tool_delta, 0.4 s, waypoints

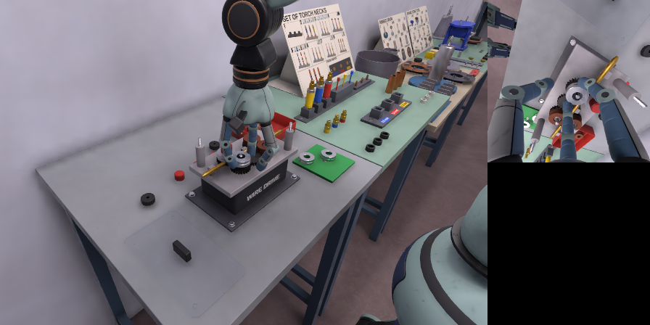R 16 338 485, 0 100 0, -72 0 69, 44, tips 0 -35 147, 25 12 154, -24 12 154. Base. Camera 467, 2 59 81, 100 -3 0

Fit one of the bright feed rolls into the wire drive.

R500500509500500500485t500500500i488498497m513498497 B500500500
